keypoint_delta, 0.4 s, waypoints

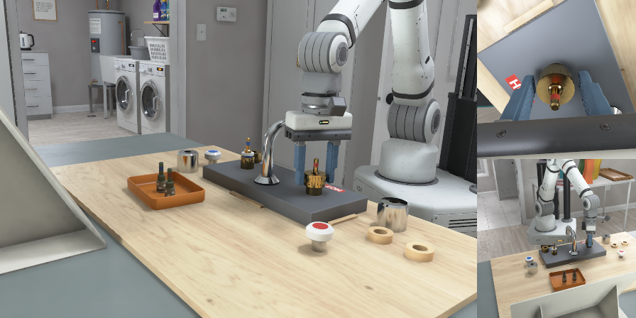R 149 242 803, 1 100 0, -97 1 -23, 49. Camera 1117, 1 26 97, 100 -3 0

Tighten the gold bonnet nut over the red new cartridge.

R500500500462500547538500454
